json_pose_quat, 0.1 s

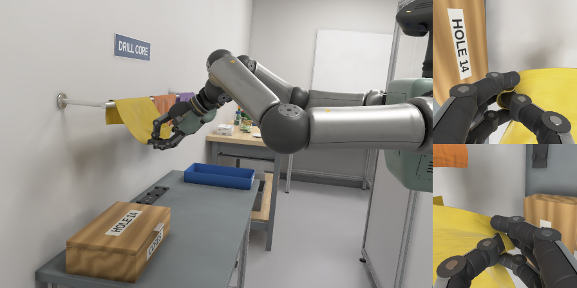R 774 -98 356, 74 6 -67, -67 -5 -74, 0, tips 0 -5 144, 23 -6 143, 0 9 150, -23 -4 143. L 768 107 346, 73 -3 -68, 68 -1 73, 0, tips 0 4 145, 23 6 143, 0 -10 149, -23 5 144. Base. Camera 378 1094 534, 21 -96 -17, -97 -23 7
{"right": {"position": [0.774, -0.098, 0.356], "rotation": [0.297, -0.672, 0.620, -0.274], "gripper": 0.000, "thumb": [0.000, -0.005, 0.144], "index": [0.023, -0.006, 0.143], "middle": [0.000, 0.009, 0.150], "ring": [-0.023, -0.004, 0.143]}, "left": {"position": [0.768, 0.107, 0.346], "rotation": [0.290, 0.655, 0.642, 0.275], "gripper": 0.000, "thumb": [0.000, 0.004, 0.145], "index": [0.023, 0.006, 0.143], "middle": [0.000, -0.010, 0.149], "ring": [-0.023, 0.005, 0.144]}, "base": [0.000, 0.000, 0.000]}

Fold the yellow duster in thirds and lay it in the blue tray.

{"right": {"position": [0.761, -0.100, 0.355], "rotation": [0.249, -0.688, 0.640, -0.235], "thumb": [0.000, 0.005, 0.138], "middle": [0.000, -0.007, 0.143]}, "left": {"position": [0.755, 0.107, 0.345], "rotation": [0.243, 0.670, 0.663, 0.231], "thumb": [0.000, -0.007, 0.138], "index": [0.023, 0.006, 0.144], "middle": [0.000, 0.003, 0.143], "ring": [-0.023, 0.005, 0.143]}}
